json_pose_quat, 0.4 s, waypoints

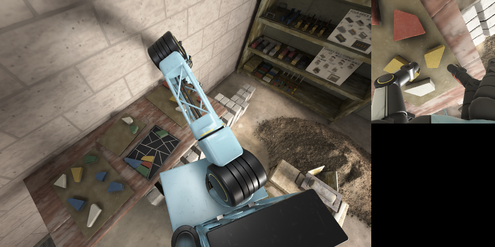R 843 -107 88, -2 -5 -100, -20 -98 6, 70, tips 0 -48 176, 30 125 157, 0 46 178, -30 124 157. Base. Camera 5 182 1023, 49 -16 -85, -32 -95 0
{"arm": {"position": [0.843, -0.107, 0.088], "rotation": [0.028, 0.994, -0.102, -0.009], "gripper": 0.070, "thumb": [0.000, -0.048, 0.176], "index": [0.030, 0.125, 0.157], "middle": [0.000, 0.046, 0.178], "ring": [-0.030, 0.124, 0.157]}, "base": [0.000, 0.000, 0.000]}

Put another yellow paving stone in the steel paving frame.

{"arm": {"position": [0.847, -0.110, 0.084], "rotation": [0.027, 0.994, -0.105, -0.003], "gripper": 0.071}}
